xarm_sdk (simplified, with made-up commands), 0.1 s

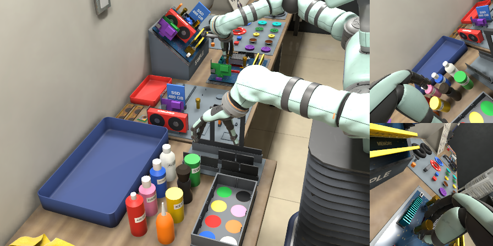R 606 -385 66, 0 0 -100, -11 -99 0, 22, tips 12 21 104, 20 56 105, 5 56 105. L 425 407 233, -6 0 -100, -100 -1 6, 81, tips 13 10 103, 18 -89 104, 3 -90 105. Base. Camera 216 1151 841, 30 -76 -58, -94 -34 -4
right.set_servo_cartesian([605.5, -385.3, 65.6, 179.9, 0.1, -6.6])
right.set_gripper_position(237)
right.move_thumb(12.1, 21.3, 104.4)
right.move_index(20.4, 56.2, 105.0)
right.move_middle(4.9, 56.5, 105.4)
left.set_servo_cartesian([424.8, 407.4, 233.4, 176.6, -0.1, -89.7])
left.set_gripper_position(850)
left.move_thumb(12.7, 10.3, 103.3)
left.move_index(17.8, -89.0, 104.3)
left.move_middle(3.4, -89.5, 105.3)
base.move(0.0, 0.0, 0.0)

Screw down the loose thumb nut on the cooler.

right.set_servo_cartesian([605.5, -385.2, 65.3, 179.8, 0.2, 14.8])
right.set_gripper_position(240)
right.move_thumb(12.0, 20.7, 104.4)
right.move_index(20.4, 56.5, 105.0)
right.move_middle(4.9, 56.7, 105.4)
left.set_servo_cartesian([424.8, 407.5, 233.4, 176.6, 0.0, -89.7])
